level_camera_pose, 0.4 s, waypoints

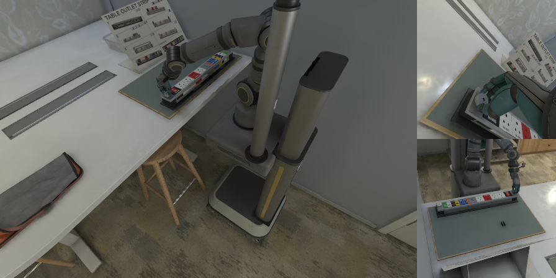R -212 531 706, 0 100 0, -70 0 72, 18, tips 9 24 104, 19 55 104, 3 55 105. Base. Camera 1607, -5 77 64, 100 6 0
R447633427500600500430500572018t500500500i500500500m500500500 B500500500

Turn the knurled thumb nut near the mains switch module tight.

R447632427500600500442500582003t511532485i497482493m501488496
